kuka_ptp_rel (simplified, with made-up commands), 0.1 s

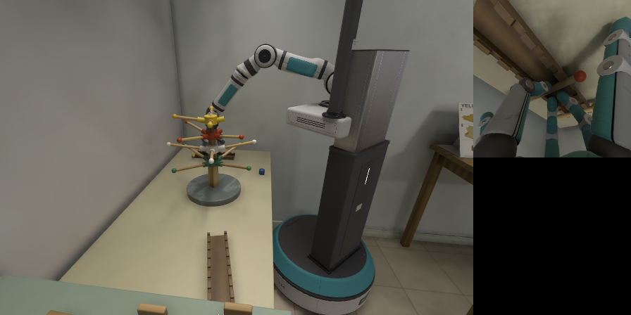R joints -41 66 76 -21 31 12, 590 397 39, 24 -4 -97, 67 73 13, 17, tips 0 -16 147, 112 -36 130, 10 13 147, -10 13 146, -113 -37 129. Torso joints 700. Base. Camera -560 1008 576, 75 -52 -41, -57 -82 0

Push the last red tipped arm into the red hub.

PTP_REL {A1 -0.01, A2 0.31, A3 -0.05, A4 -0.17, A5 -0.24, A6 0.20}
GRIP(15.8)
SET_thumb({thumb_x 0.0, thumb_y 2.1, thumb_z 0.0})
SET_middle({middle_x -1.2, middle_y -1.3, middle_z -0.2})
SET_ring({ring_x 1.2, ring_y -1.2, ring_z -0.1})
